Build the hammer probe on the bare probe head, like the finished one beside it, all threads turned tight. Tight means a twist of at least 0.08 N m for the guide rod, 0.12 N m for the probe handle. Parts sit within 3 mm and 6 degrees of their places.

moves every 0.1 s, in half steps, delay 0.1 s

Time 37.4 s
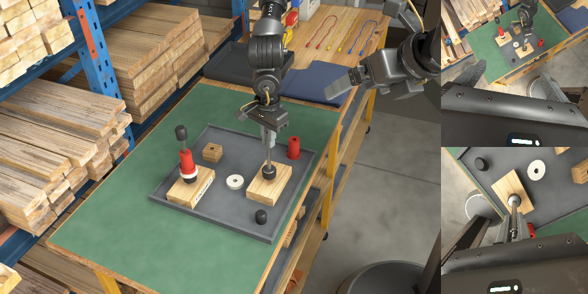C540 R522694482501600500441500581012e534596533 L554602407459573554590524537110e591550308

R497502501500616500500e502514508
R499502502499616502500
R498502499500616500500
R498502499502618501500
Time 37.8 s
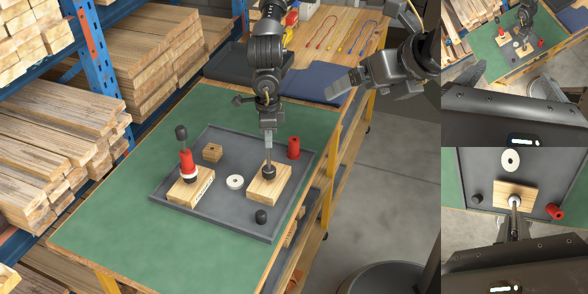C540 R522694482500600500517500598012e534599535 L554602407459573554590524537110e592550308

R498502499500618500500e499502502
R500502500500618500500e500492500
R498500499500616500500
R500502500500618500500e501508503 Le499502502
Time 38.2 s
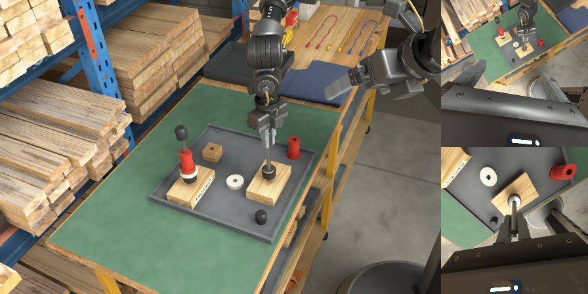C540 R521694482500600500584500554012e534600535 L554602407459573554590524537110e591550308

R500502500500616500500e500496500
R500502500500618500500e499490497
R500502500500618500500
R500502500500618500500
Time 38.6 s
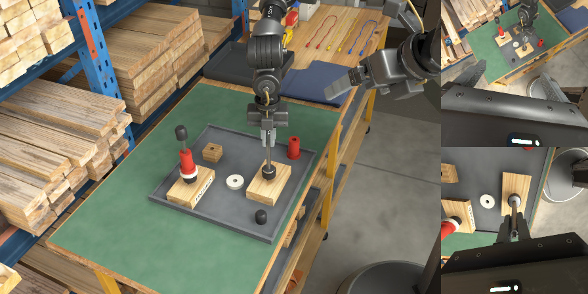C540 R521694482500600500597500476012e534600535 L554602407459573554590524537110e591550308

R500502500500618500500e500500500
R500502500500616500500e499492497
R500502500500616500500
R501502498500592500500
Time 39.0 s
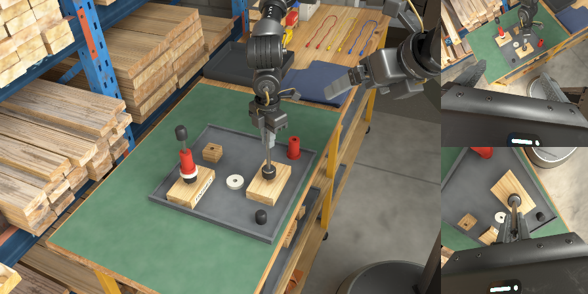C540 R521694482500600500549500413012e534600535 L554602407459573554590524537110e591550308

R500502500500548500500
hold
R501502498500502500500
hold
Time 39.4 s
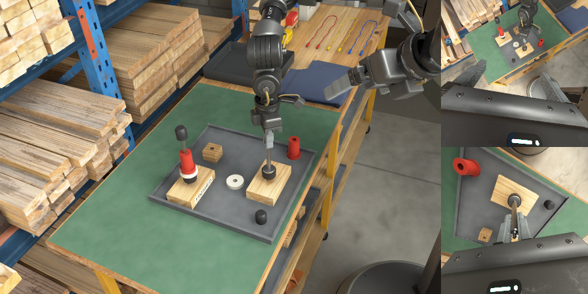C540 R521695482500600500519500402012e535602536 L554602407459573554590524537110e591550308

hold
R500500500500500500500
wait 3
R500500500500500500510
hold
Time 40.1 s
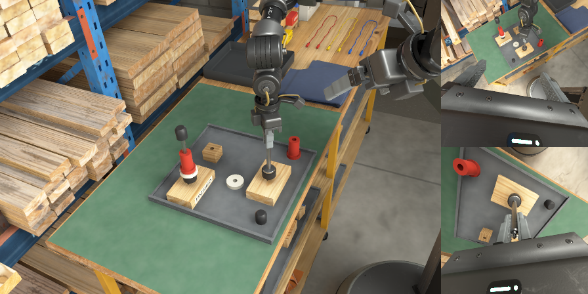C540 R521694482500600500518500402012e535602536 L554602407459573554590524537110e591550308

hold
hold
R500500500500496500500
R500500500500462500500
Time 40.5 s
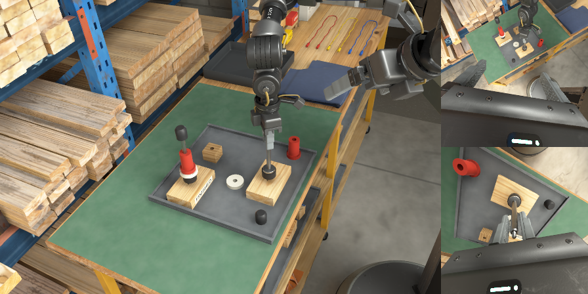C540 R521695482500600500518500402022e535602536 L554602407459573554590524537110e591550308

R500500500500418500500
R501500498500392500500e498484492
R501500498500384500500
R502500501500382500500
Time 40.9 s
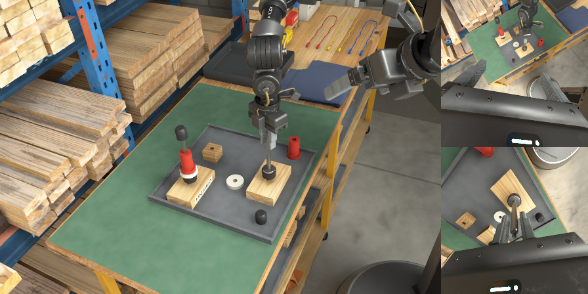C540 R521695482500600500568500427022e534601535 L554602407459573554590524537110e591550308

R500500500500384500500
R500500500500384500500e498482492
R500500500500382500500
R502500501500382500500
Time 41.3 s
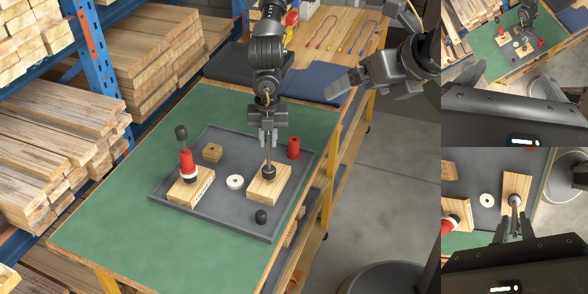C540 R521695482500600500600500499022e534598534 L554602407459573554590524537110e591550308

R500498500500382500500e498480492
R500500500500384500500
R500498500500382500500
R500500500500382500500e498482487
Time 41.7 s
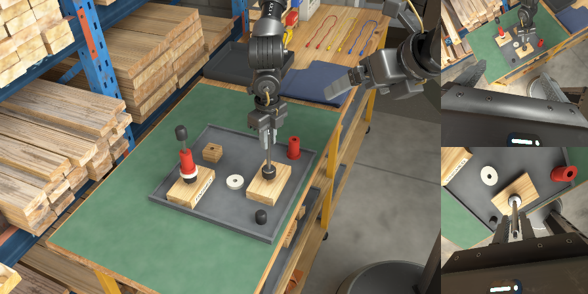C540 R521695482500600500569500573022e534594532 L554602407459573554590524537110e591550308

R500500500500384500500
R500500500500384500500
R502500501500384500500
R500500500499384502500
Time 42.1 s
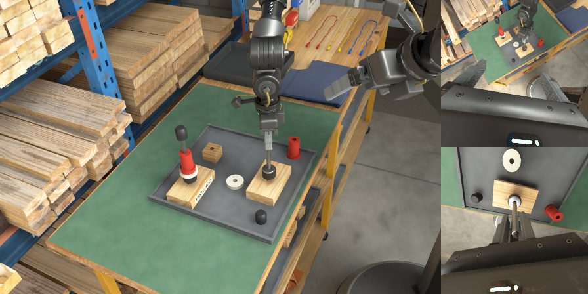C540 R521695482500600500494500600022e534590530 L554602407459573554590524537110e592550308

R499500502500382500500e500496500
R500498500500382500500
R500500500500382500500
R500500500500384500500e500502500
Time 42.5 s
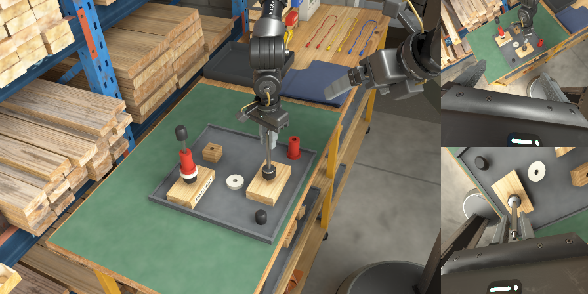C540 R521695482500600500423500564022e533589530 L554602407459573554590524537110e591550308

R500500500500384500500
R500500500500384500500
R500500500500382500500e500504500
R502500501500382500500
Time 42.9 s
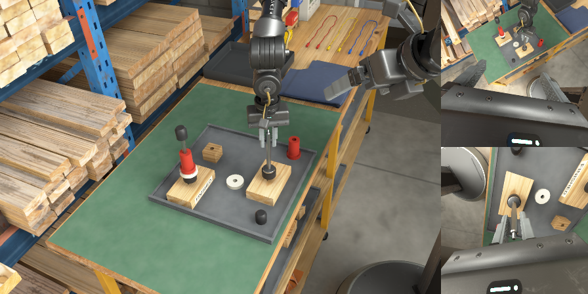C540 R521695482500600500401500488022e533588529 L554602407459573554590524537110e591550308

R500500500500384500500
R500498500500384500500
R500500500500386500500
R500498500500420500500
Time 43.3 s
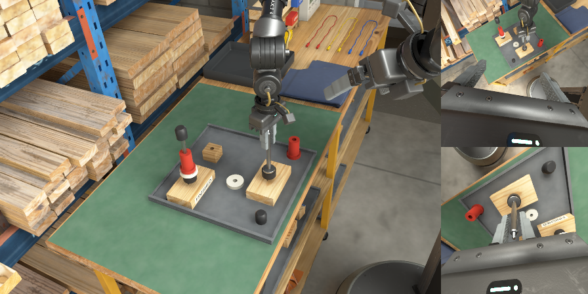C540 R521695482500600500441500419022e533588529 L554602407459573554590524537110e592550308

R500500500500462500500
hold
R502500501500500500478
R502500501
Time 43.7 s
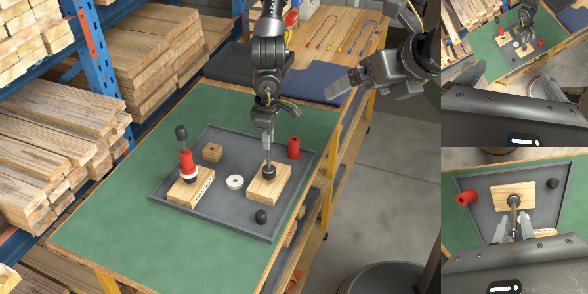C540 R521695482500600500464500407022e533586528 L554602407459573554590524537110e592550308

hold
hold
hold
hold
R499500497500504500500
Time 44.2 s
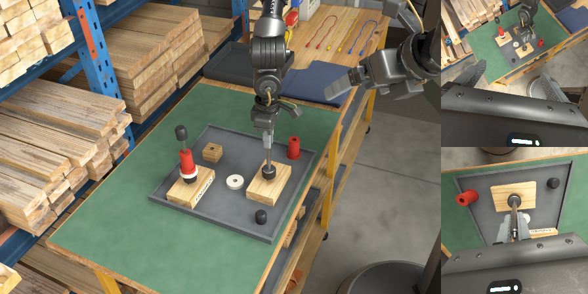C540 R521695482500600500464500407013e533586528 L554602407459573554590524537110e592550308

R501500498500536500500
R501500498498578499500
R500500500498604499500
R498500499498610499500e501514510
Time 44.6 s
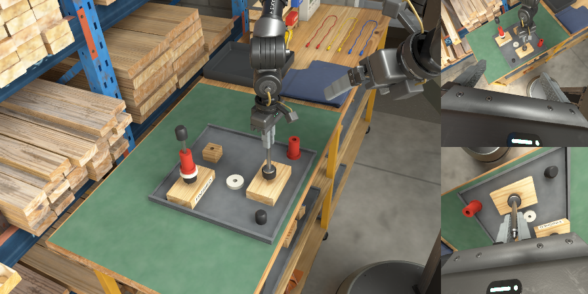C540 R521695482500600500434500425013e534588529 L554602407459573554590524537110e592550308

R498500499500612500500
R499500497500614500500
R499502497500614500500
R498502499500612500500
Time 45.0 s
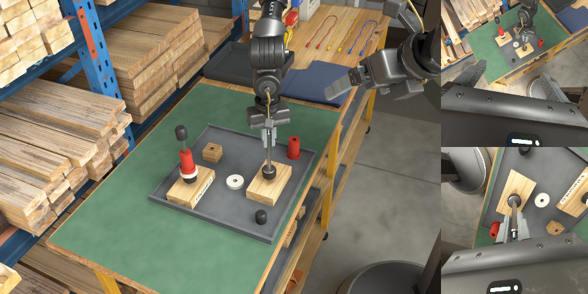C540 R522695482500600500400500493013e534591531 L554602407459573554590524537110e591550308

R499502502499612502500e502514508
R497502501499612502500
R497502501500614500500
R500502500500612500500
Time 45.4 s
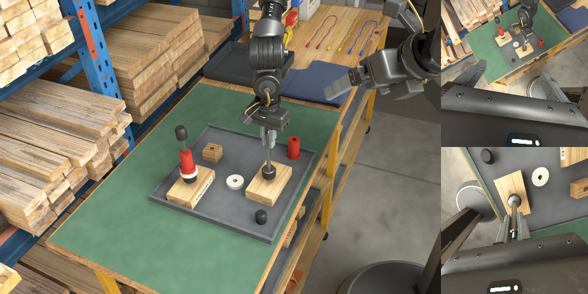C540 R521695482500600500425500566013e534594532 L554602407459573554590524537110e591550308

R500502500500612500500
R499502502500614500500e502516508
R499502502500614500500
R500502500500612500500
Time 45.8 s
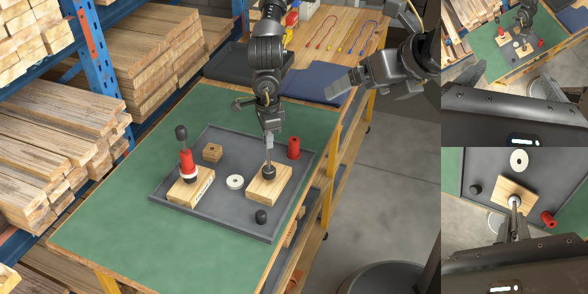C540 R521695482501600500493500600013e534598534 L554602407459573554590524537110e591550308

R500502500500612500500
R499502502500612500500e501512506
R499502502500614500500
R499502502500612500500e499494497 Le498500499
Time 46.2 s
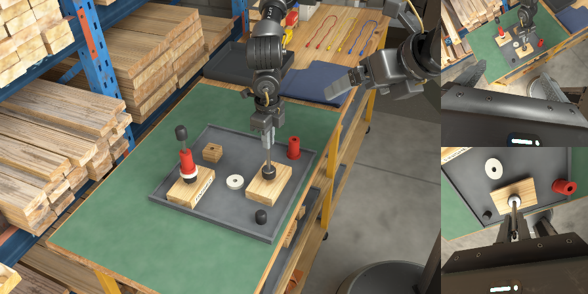C540 R521695482501600500566500575013e534601535 L554602407459573554590524537110e592550308

R500502500500594500500
R499502502500570500500
R499502502500556500500e500504500 Le501500498
R499502502500552500500
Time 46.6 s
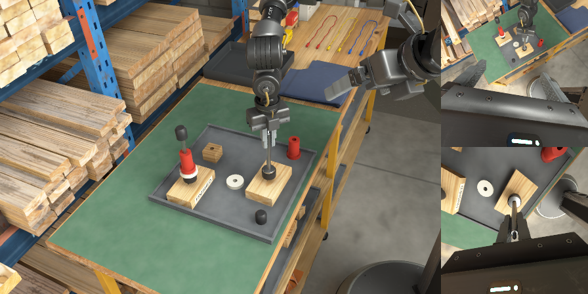C540 R521695482500600500597500524013e534601535 L554602407459573554590524537110e591550308

R499502502500552500500
R502504501500552500500
R499502502500536500500
hold
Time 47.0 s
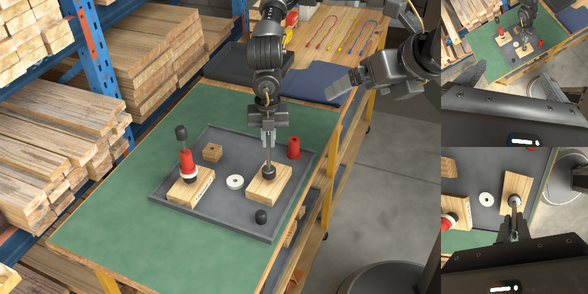C540 R521695482500600500599500489013e535602536 L554602407459573554590524537110e591550308

hold
hold
R502502501500500500514
hold
hold
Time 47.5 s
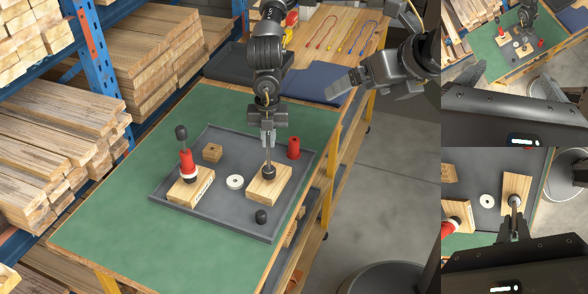C540 R521695482500600500599500486013e535602536 L554602407459573554590524537110e591550308

R499502502
R500500500
hold
hold
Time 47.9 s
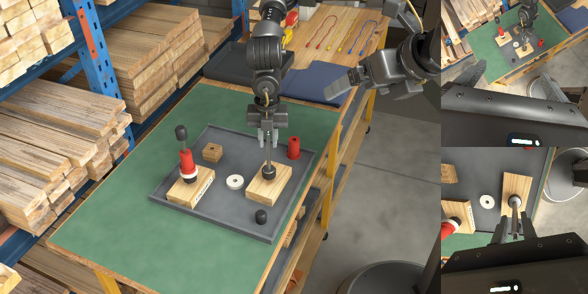C540 R521695482500600500599500486027e535603536 L554602407459573554590524537110e591550308

hold
R500496500503496499540e495488492
R499492502503490499540e496474488
R499484502504480500540e495462485
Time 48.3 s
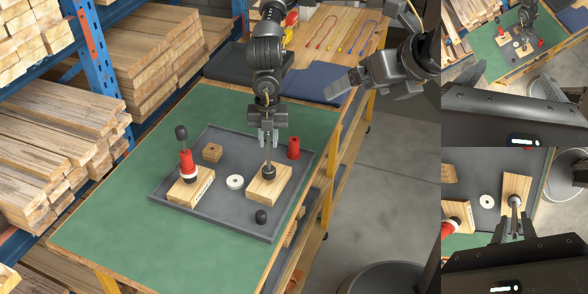C540 R521695482500600500599500487027e535602535 L554602407459573554590524537110e592550308

R499478502506472501540e496466481
R496480502509466501533e494474482
R490484505508464503500e496482483
R483496508508464503500e496486481
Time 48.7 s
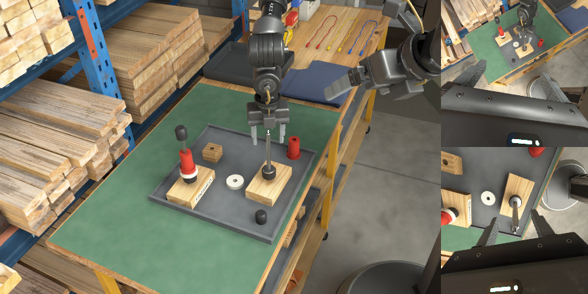C540 R521691482499600504600500504072e534596532 L554602407459573554590524537110e592550308

R478504510507466504500
R473506509506464506500
R471508508507462507500
R471508508507462507500
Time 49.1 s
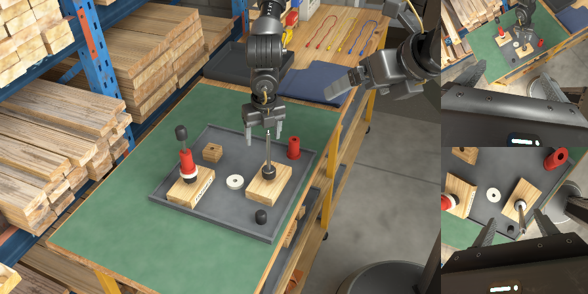C540 R517692484495600508596502529076e533594530 L554602407459573554590524537110e591550308

R471508508507462507500
R470508510507462507500
R470508510507462507500
R470508510507462507500
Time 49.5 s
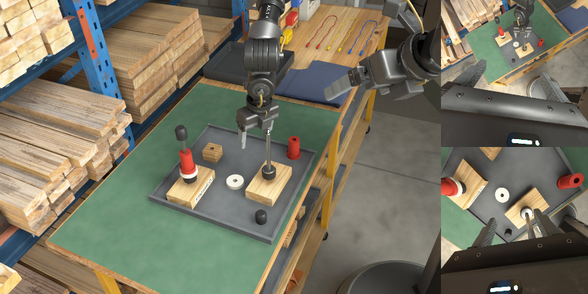C540 R511693485488599511584504554076e532594528 L554602407459573554590524537110e591550308

R471508508507462507500
R471508508506460506500
R471508508506460506500
R470508510507462507500
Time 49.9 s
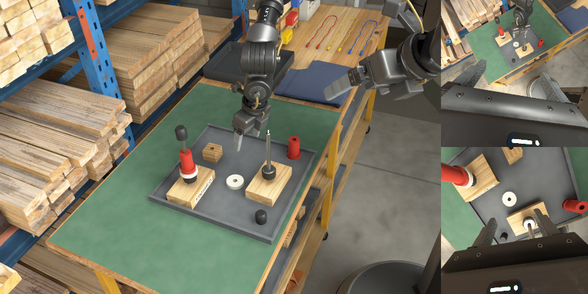C540 R505695487480597512566504575076e532594528 L554602407459573554590524537110e591550308

R470508507507462507500
R471508508507462507500
R471508508507462507500
R474510505505462508500
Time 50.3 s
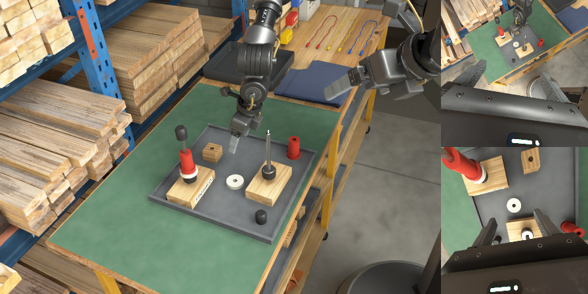C540 R499697489473596510543502590076e533595529 L554602407459573554590524537110e591550308

R476512504505460508500
R485518502502460508500e509522531
R488520500499462509500
R494526499496462510500
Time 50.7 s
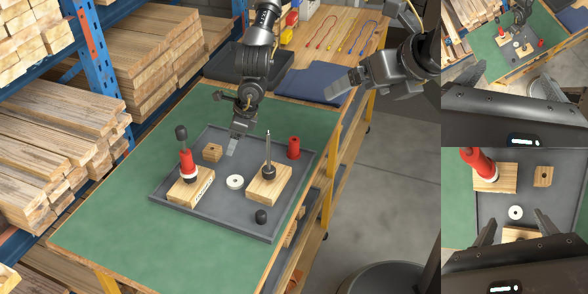C540 R494699489466594505517501599076e534597532 L554602407459573554590524537110e591550308

R497526498495462508500e519538552
R500528496495462508500e522544551
R499528494495462508500e519532545
R499528494495460508500
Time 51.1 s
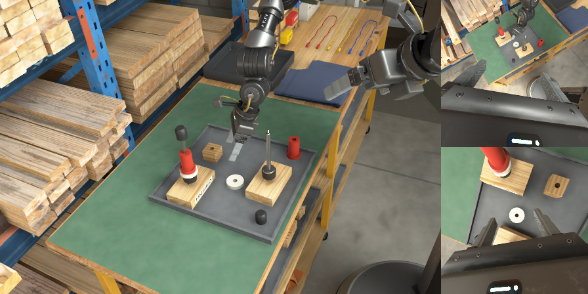C540 R493705489461592493490504599076e537604542 L554602407459573554590524537110e591550308

R500528496495460508500
R500528496496460510500e523538538
R501528494496460510500e524542536
R502528497495462508500e521534530
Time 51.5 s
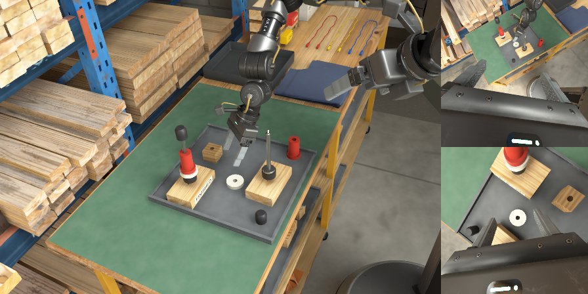C540 R493710488460589479463505593076e541610548 L554602407459573554590524537110e591550308

R500528496494462510500e514524518
R500528496494460510500
R501528494495460508500e515530514
R503528495495462508500e516536512
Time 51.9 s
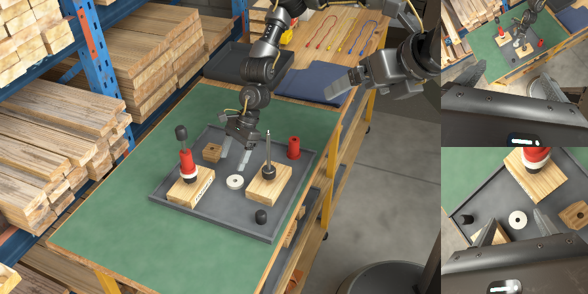C540 R493716487462585465439505579076e544616552 L554602407459573554590524537110e591550308

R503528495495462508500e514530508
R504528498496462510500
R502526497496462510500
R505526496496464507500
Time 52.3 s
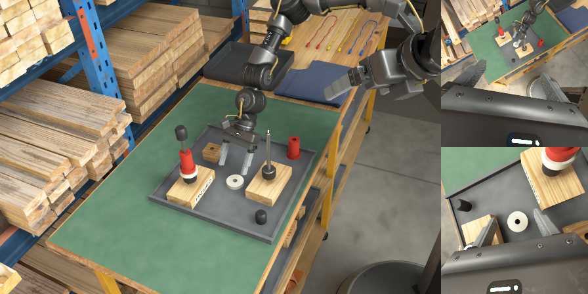C540 R493722486468582452420503560076e546622554 L554602407459573554590524537110e591550308

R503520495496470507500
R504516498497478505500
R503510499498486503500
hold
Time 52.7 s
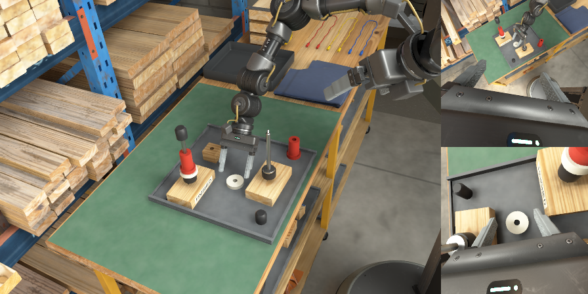C540 R494727485475579444409500541076e546625552 L554602407459573554590524537110e591550308

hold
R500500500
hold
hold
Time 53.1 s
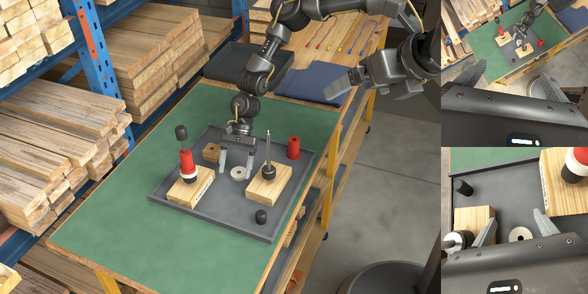C540 R494727485476579443408500538076e546626551 L554602407459573554590524537110e591550308

R501500503500504500500
R501500506500510500500
R503500511500518500500
R504500517500526500500
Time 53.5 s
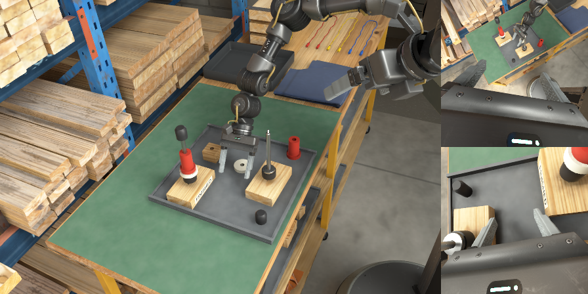C540 R494727486475579444409500541076e546626552 L554602407459573554590524537110e591550308

R508500521500534500500
R507500523500538500500
R507498526500540500500
R506498525500540500500
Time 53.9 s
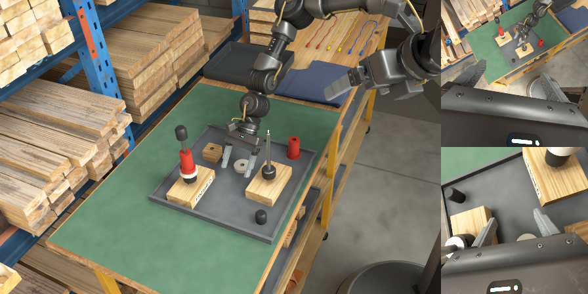C540 R495727490463579451420500560076e550627557 L554602407459573554590524537110e591550308

R506500528501542498500
R507500526500540500500e510504511
R508500529500540500500
R509500527500540500500
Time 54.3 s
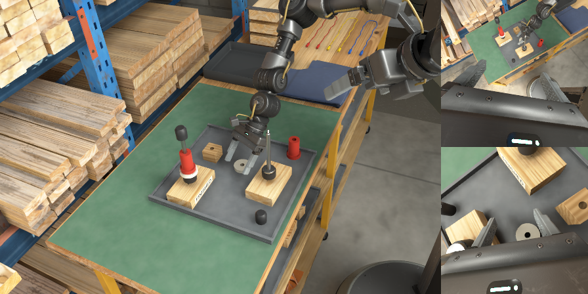C540 R496727495451579464441500580076e553628561 L554602407459573554590524537110e591550308

R509500527500542500500
R509500527500542500500
R507500526503536499500
R508500521503530499500
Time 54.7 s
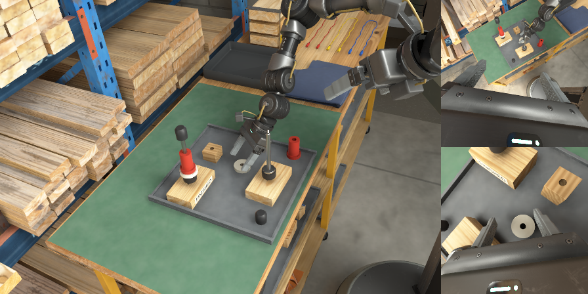C540 R498727501443579479466501594076e555630563 L554602407459573554590524537110e591550308

R505500515500522500500
R504500509500514500500
R501500506500508500500
hold
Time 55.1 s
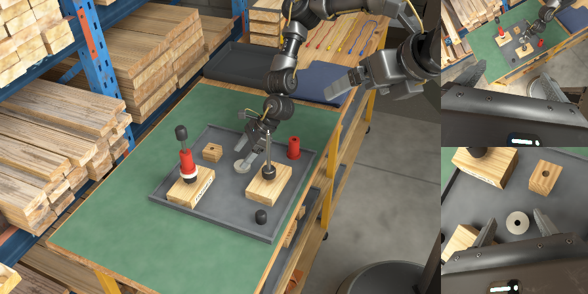C540 R499727504440579489482500598076e556631562 L554602407459573554590524537110e591550308

hold
R501514498
R501528498
R501536498
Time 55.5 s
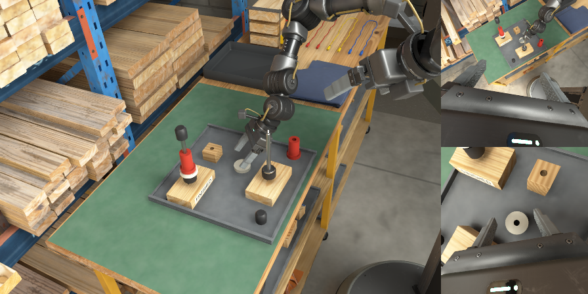C540 R499728504440579490484500599076e556632562 L554602407459573554590524537110e591550308

R500532500
R502526501
R502518501
R500510500
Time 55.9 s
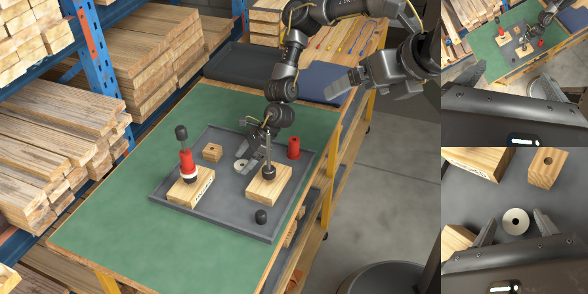C540 R499734504440580490484500599076e556636560 L554602407459573554590524537110e591550308

hold
hold
hold
R501500498500500500469
hold
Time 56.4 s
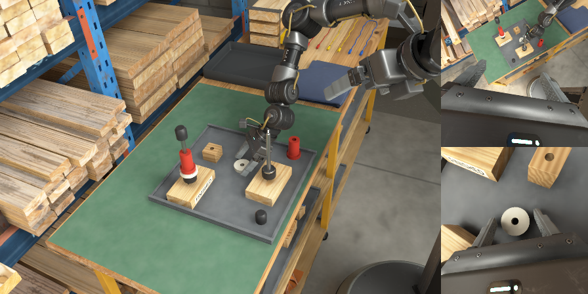C540 R499736504440579490484500599076e556637559 L554602407459573554590524537110e591550308

hold
hold
hold
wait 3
R500484500
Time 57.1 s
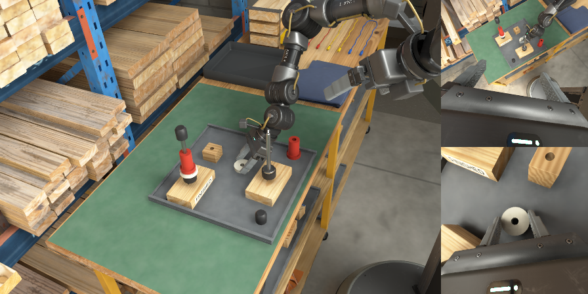C540 R499736504440579490484500599054e556637559 L554602407459573554590524537110e591550308

R500468500500498500500
R500454500500494500500e498466518
R500448500500490500500e499460521
R501430498500482500500e504448528
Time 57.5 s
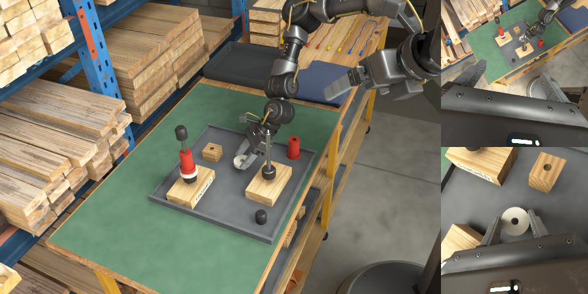C540 R499729504440579489481500598054e556633561 L554602407459573554590524537110e591550308

R500412496500476500500
R500396496500472500500
R500392496500472500500
R500388496498472499500
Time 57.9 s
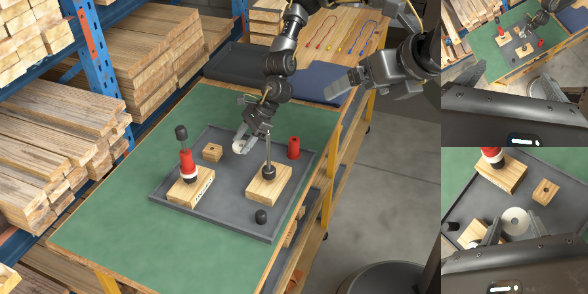C540 R500711503443579479465500594054e557622568 L554602407459573554590524537110e591550308

R503388495501470498500
R506392490501470498500e517434525
R514402481500470500500e513436520
R528418466498470499500e509450512
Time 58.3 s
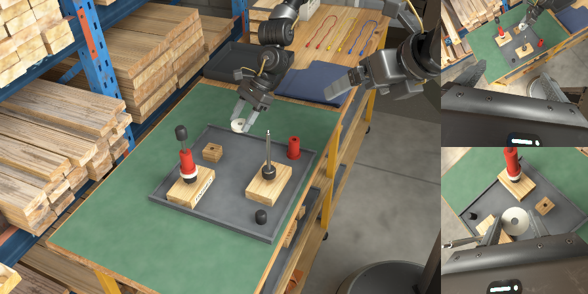C540 R501689502449580468446500584054e562608575 L554602407459573554590524537110e591550308

R543434449500470500500
R557450434500470500500
R566462424500470500500
R561472429500474500500
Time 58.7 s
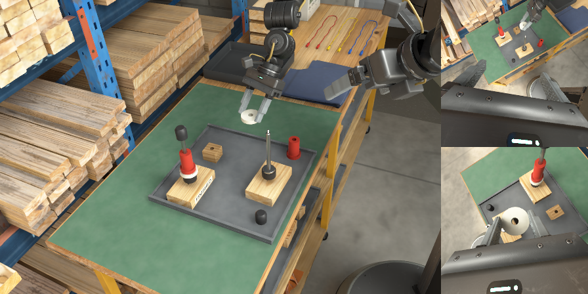C540 R510676491456579458430500571054e562600576 L554602407459573554590524537110e591550308

R550482442500480500500
R534498460498486499500
R521514478499492497500
R508520491
